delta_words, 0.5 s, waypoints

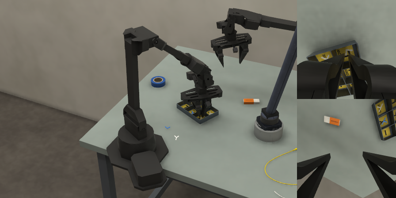R 268 972 1673, 4 100 7, -98 6 -21, 66. L 137 1099 1514, -3 100 8, -96 -1 -27, 8. Camera 1120, -3 56 83, 100 5 0

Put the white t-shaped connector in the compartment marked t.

R right 53 up 8 away 18 ccw 1 L right 14 up 28 away 9 tipnear 6 cw 10 tipright 1 open 4
